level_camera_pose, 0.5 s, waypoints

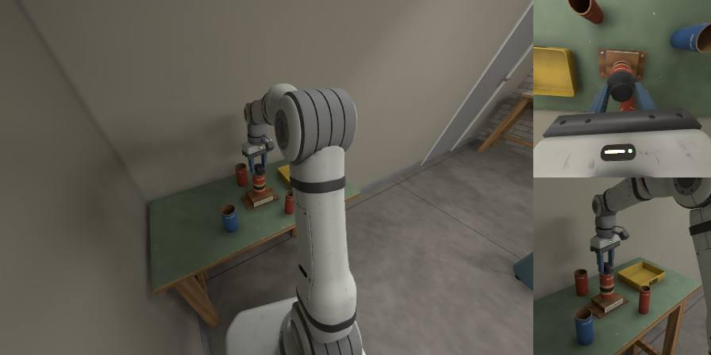R -35 439 592, 0 100 0, -80 0 -60, 47. Base. Camera 624, 0 64 77, 100 0 0
R491610398500600500420500440047 B500500500

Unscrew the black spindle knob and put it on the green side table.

R491610398500600500449500414000
